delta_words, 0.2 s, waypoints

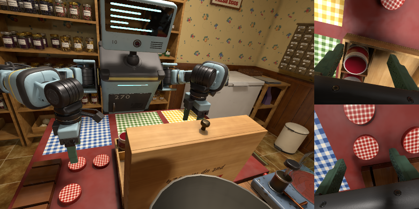R -231 391 381, 0 100 0, 33 0 -94, 76. L 180 343 533, -1 100 1, 34 1 -94, 76. Base. Camera 468, 5 45 89, 99 -11 0

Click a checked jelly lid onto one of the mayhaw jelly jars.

R right 0 L right 42 down 7 tipaway 0 B500500500
